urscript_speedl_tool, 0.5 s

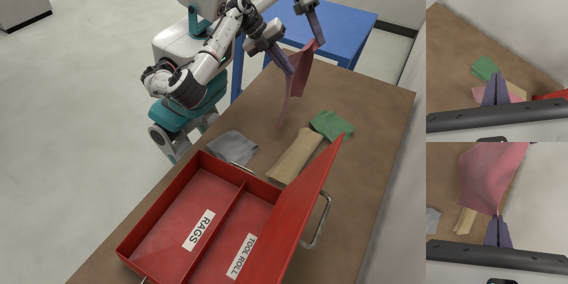R 255 574 797, 68 71 -19, 68 -71 -21, 2. L 402 573 976, 44 72 -53, -10 -55 -83, 2. Base. Camera 904, 0 76 65, 100 -1 0

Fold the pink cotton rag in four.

speedl(in_tool([-0.030, -0.003, 0.040, 0.16, -0.13, -0.23]), a=5) # right
rq_move(255) # right
speedl(in_tool([0.010, -0.003, 0.047, 0.09, -0.05, 0.00]), a=5) # left
rq_move(250) # left
set_base([0.000, 0.000, 0.000])
